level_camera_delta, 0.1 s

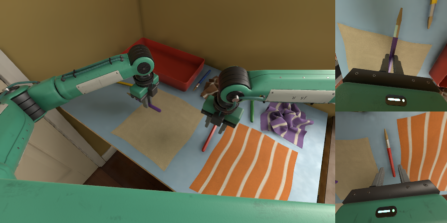R 165 499 292, 0 100 0, 85 0 -53, 40. L -82 518 416, -1 100 -1, 55 1 83, 13. Base. Head 4 54. Camera 574, 0 81 58, 100 0 0

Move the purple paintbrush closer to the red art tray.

R500500500 L542505488500502500497 B500500500
